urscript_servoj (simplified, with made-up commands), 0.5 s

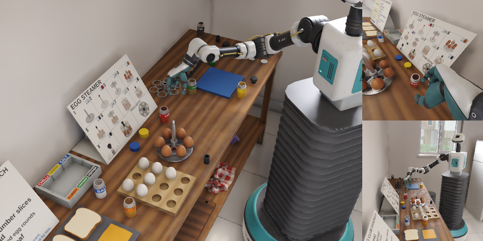R joints 9 49 102 51 -61 37, 513 -420 141, 13 39 -91, 94 -34 -1, 23, tips 15 20 124, 15 74 125, 7 43 75, -10 40 66, -21 39 59. Torso joints 325. Base. Camera 1014 935 1268, -27 -69 -67, -93 37 -1
servoj([0.1577, 0.8579, 1.7730, 0.8865, -1.0589, 0.6469])
rq_move(194)
set_thumb([0.015, 0.020, 0.124])
set_index([0.015, 0.074, 0.125])
set_middle([0.007, 0.043, 0.075])
set_ring([-0.010, 0.040, 0.066])
set_little([-0.021, 0.039, 0.059])
set_torso([0.325])
set_base([0.000, 0.000, 0.0000])

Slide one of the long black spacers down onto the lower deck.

servoj([0.1667, 0.8462, 1.7703, 0.8770, -1.0702, 0.6434])
rq_move(193)
set_ring([-0.010, 0.041, 0.066])
set_base([-0.034, -0.024, -0.0729])
